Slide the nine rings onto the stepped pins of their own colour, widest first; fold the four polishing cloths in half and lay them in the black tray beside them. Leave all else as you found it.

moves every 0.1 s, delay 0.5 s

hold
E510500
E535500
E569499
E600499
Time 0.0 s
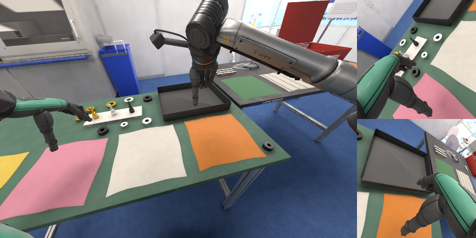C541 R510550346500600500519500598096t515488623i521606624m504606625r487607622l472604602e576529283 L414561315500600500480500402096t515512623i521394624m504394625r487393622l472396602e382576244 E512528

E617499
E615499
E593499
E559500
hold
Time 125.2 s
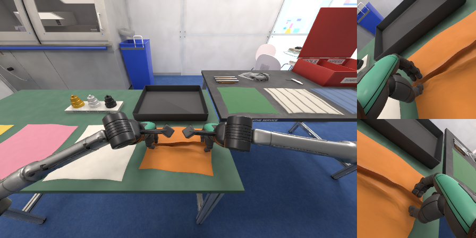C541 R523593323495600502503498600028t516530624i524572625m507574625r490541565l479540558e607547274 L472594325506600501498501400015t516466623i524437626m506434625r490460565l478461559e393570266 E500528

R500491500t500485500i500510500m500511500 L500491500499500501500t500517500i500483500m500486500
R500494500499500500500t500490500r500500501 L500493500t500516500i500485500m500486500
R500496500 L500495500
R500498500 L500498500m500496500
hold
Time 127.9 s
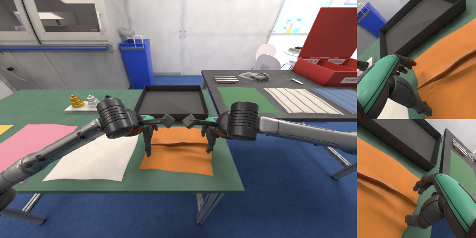C541 R523587323495600499503501600058t515510624i524583625m507584625r490540566l478539559e607544274 L472587324505600500498500400096t515512623i521394624m504394625r488399622l472399604e394568269 E500528

Rt500483497i498515497m498518499r497560550l493541547
Rt500490498m498513499r499560531l492562530
Rt500495499r500543506l494552508
R500499500m500502500r500518498l498528495
Rr500508498l501509496
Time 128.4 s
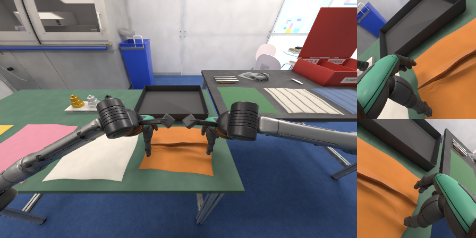C541 R523587323495600499503501600082t515498625i522597626m506594626r489541592l480536575e607544274 L472587324505600500498500400096t515512623i521394624m504393625r488393621l472395602e394568269 E500528

R500502500503499500500l500506497 L500502500503500500500
R499507501507498500500 L500508501507499500500
R499510501509498500500 L500511501509498500500
R499510501509498500500l500502499 L500511500509498499500
R499507500507499501500 L500507500507499499500
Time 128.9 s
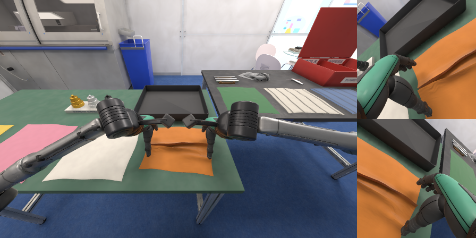C541 R523586323495600499503501600096t515488623i521605624m504606625r487606622l472600605e607544274 L472587324505600500498500400096t515512623i521394624m504393625r488393621l472395602e394568269 E500528

hold
R500500500501500500500 L500500500
hold
hold
R500500500 L500500500
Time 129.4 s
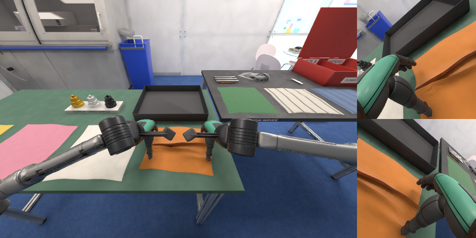C541 R522591324494599513500487599096t515488623i521606624m504606625r488607621l472604602e608547272 L472591325506599513500513401096t515512623i521394624m504393625r488393621l472395602e392570265 E500528

L500501500
R500501500
R500501500 L500501500
R500501500 L500501500
R500501500 L500501500
L500501500
hold
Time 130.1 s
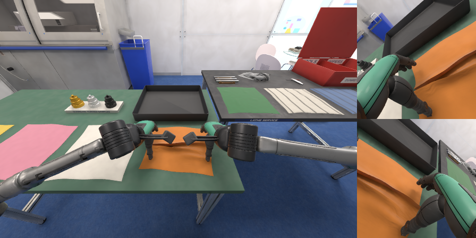C541 R522591324494599514500486599096t515488623i521606624m504606625r488607621l472604602e608547272 L472592325506599514500514401096t515512623i521394624m504393625r488393621l472395602e392570264 E500528

hold
hold
R500500500
R500501500 L500501500
R500502500 L500502500
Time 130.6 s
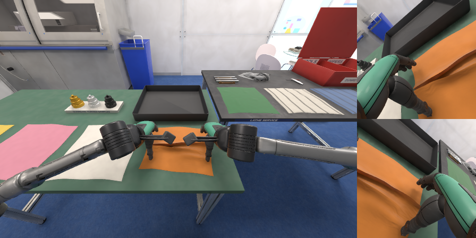C541 R522591324494599514500486599096t515488623i521606624m504606625r488607621l472604602e608547272 L472593326506599514500514401096t515512623i521394624m504393625r488393621l472395602e392570264 E500528

L500502500
R500501500 L500502500
R500502500
hold
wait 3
Lt501500500
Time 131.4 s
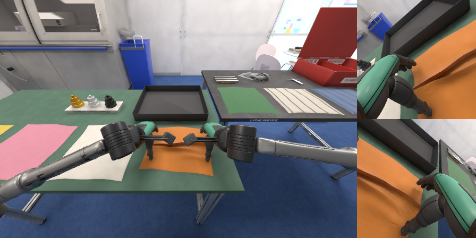C541 R522592324494599513500487599096t515488623i521606624m504606625r488607621l472604602e608548272 L472593326506599513500513401096t515512623i521394624m504393625r488393621l472395602e392570264 E500528

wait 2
B496500500
Rt501501500 B484500500
R500500498 B471500500
Rt501497499 B465500500
Rt500491498 Lt500510497 B471500500
Rt500492498 Lt500510497 B486500500
R500503505t500497499 Lt500506498
Rt500501500 Lt499500500
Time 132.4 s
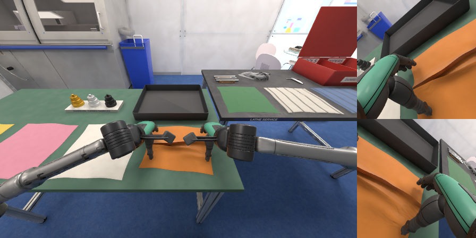C541 R522592324494599513500487599096t515495625i521606624m504606625r488607621l472604602e608547268 L472593326506599513500513401096t515505625i521394624m504393625r488393621l472395602e392570261 E500528

hold
Lt500491503
Rt500506502 Lt500491503
Rt500504502 Lt500492503
Rt500504501 Lt500493502
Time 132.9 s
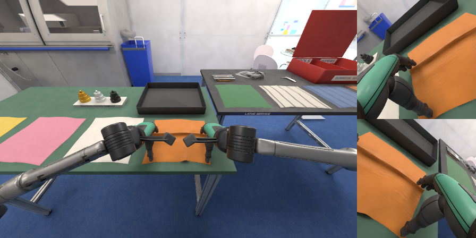C541 R522592324494599513500487599096t515482621i521606624m504606625r488607621l472604602e608548271 L472593325506599513500513401096t515520620i521394624m504393625r488393621l472395602e392570263 E500528

Lt500492503
Lt500491503
R500500500 L500500500500500500500t500491503
Lt500491503
R500500501t499503501
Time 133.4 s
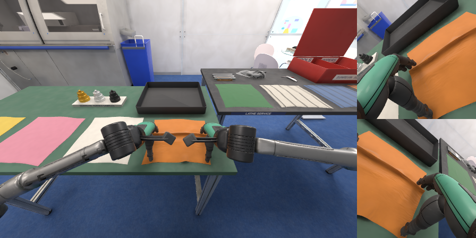C541 R522592324494599514500486599096t515486623i521606624m504606625r488607621l472604602e608548272 L472593326506599513500513401096t515516622i521394624m504393625r488393621l472395602e392570264 E500528

hold
Rt499502501
hold
hold
Rt500501500 Lt500496501
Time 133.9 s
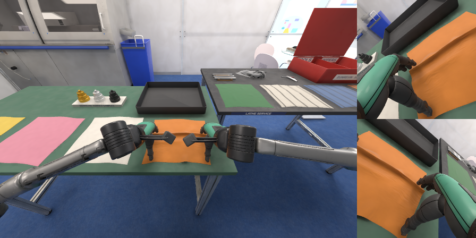C541 R522592324494599514500486599096t515489623i521606624m504606625r488607621l472604602e608548272 L472593325506599512500513401096t515511623i521394624m504393625r488393621l472395602e392570264 E500528

Rt500500499
Rt500499499
Rt500497499
Rt499495498 Lt500496501
Lt500497501
hold
Rt500501501
Rt501503502
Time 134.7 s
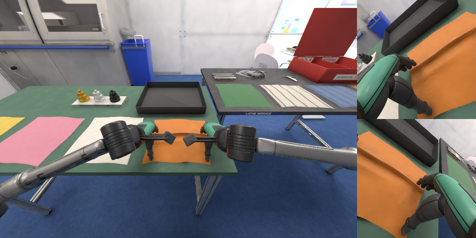C541 R522592324494599514500486599096t515489622i521606624m504606625r488607621l472604602e608548272 L472593325506599513500513401096t515511623i521394624m504393625r488393621l472395602e392570264 E500528

Rt501503502 Lt500498500
hold
Rt501503501
hold
Rt501503501
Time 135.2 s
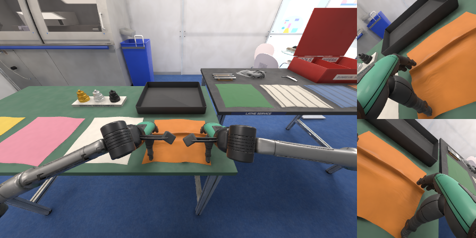C541 R522592324494599514500486599096t514485621i521606624m504606625r488607621l472604602e608548272 L472593325506599513500513401096t515511623i521394624m504393625r488393621l472395602e392570264 E500528

hold
Rt500503501 Lt500497501
Lt500496501
Rt500502500
Rt500500499 Lt500496500
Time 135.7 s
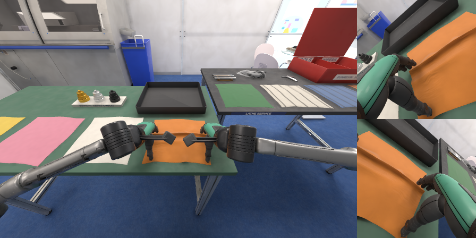C541 R522592324494599514500486599096t515487622i521606624m504606625r488607621l472604602e608548272 L472593325506599513500513401096t515512623i521394624m504393625r488393621l472395602e392570264 E500528

Rt500499499 Lt500497500
Rt500497499
Rt500499501
Lt500498501
Rt500501501
hold
Rt500502500
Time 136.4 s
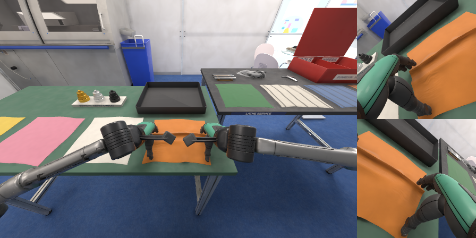C541 R522592324494599514500486599096t515487622i521606624m504606625r488607621l472604602e608548272 L472593325506599513500513401096t515510623i521394624m504393625r488393621l472395602e392570264 E500528

Lt501499500
Rt500503500
Rt500502501
Rt500502501
hold
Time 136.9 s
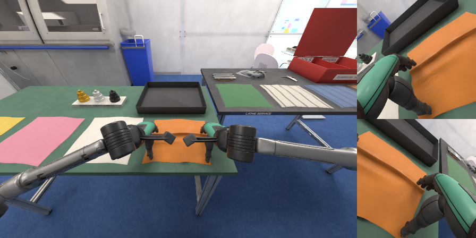C541 R522592324494599514500486599096t515486622i521606624m504606625r488607621l472604602e608548272 L472593325506599513500513401096t515509623i521394624m504393625r488393621l472395602e392570264 E500528

hold
hold
R500499500t500509502i500492502m500497500r500496500l500498501 L500499501t500489503i500507501m500504500r500504500l500502501
R500497500500500500500t500514502i500486502m500491500r500490500l500494503 L500497501t500484502i500513501m500509500r500509500l500507504
R500494501t500516501i500485501m500488500r500487500l500492504 L500493501500500500500t500483501i500515501m500512500r500512500l500508504
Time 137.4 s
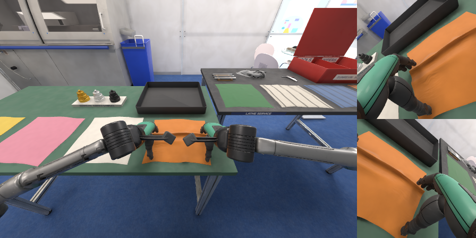C541 R522592324494599513500486599096t515488623i521606624m504606625r488607621l472604602e608548272 L472593325506599513500513401096t515509623i521394624m504393625r488393621l472395602e392570264 E500528

R500491502499500500500t500512500i500489500m500488500r500487500 L499491500i500512500m500512500r500512500
R500489502498499500500t500510500i500491500m500488500r500487500l501496502 L499489501498501501500t500493499i500511500m500512500r500512500l501508503
R501489504497499499500t500505500i500496500m500488500r500489500l501493503 L499488503497502501500t500497500i500505500m500512500r500512500l500507503
R501490507496499499500t500505500i500496500m500495500r500495500l501489503 L500489506496502501500i500504500m500505500r500505500l500511503
R500491509496499499500i500497500m500495500r500497500l500491502 L500491509496502501500i500502500m500505500r500505500
R500494511496499499500t500508500m500499500l500494501 L499494511497502501500t500495500i500503500m501500500r500502500
R500496512496499499500t500501500i500499500m500498500l500499500 L500496512497502501500t499499500i500501500m500502500l500500499
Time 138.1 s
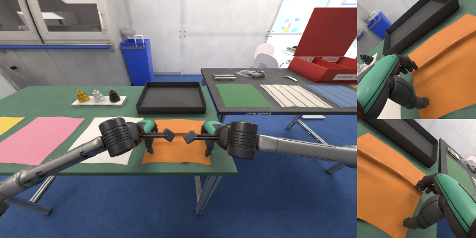C541 R522589325494599512500488599071t515505624i521589626m504593625r488592621l472596606e608546272 L472590326506599512500512401067t515492624i521412625m504407625r488407622l472404606e392569266 E500528

R500499512497499499500t500507499i500496499m500498499 L500499512497502501500t500495500i500503500
R500503511497499499500t500497500i500500499m500499500 L500502512497501501500t500502500i500499500m500502500
R500506509497499500500 L500506510497501500500t500502500i500499500m500501500
R500508508498500500500i500502500 L500509508498501500500
R500511505 L500511505
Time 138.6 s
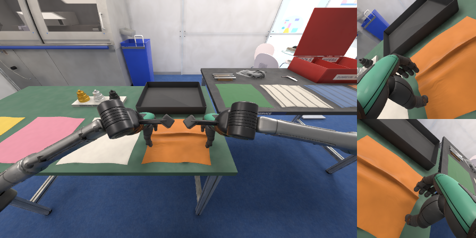C541 R522585329496600505497495600055t515514625i521583626m504584626r488583621l473585609e606544275 L471586330504600506496506400055t515487625i521418625m504416625r488417622l472416610e395567270 E500528

R500512502 L500512502
R500510500 L500510500
R500507500 L500508500
R500505500 L500506500
R500504500 L499504500
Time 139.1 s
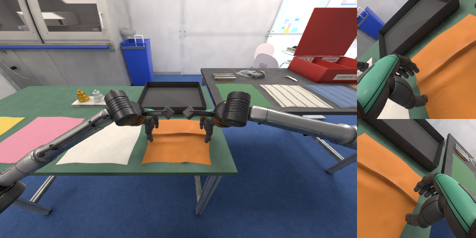C541 R522588334497600500496500600056t515512625i521582625m504583625r488583621l473585609e604545277 L471589335503600500493501400056t515488625i521418625m504417625r488417622l472415609e397568272 E500528

hold
L500500499
hold
hold
L500500500
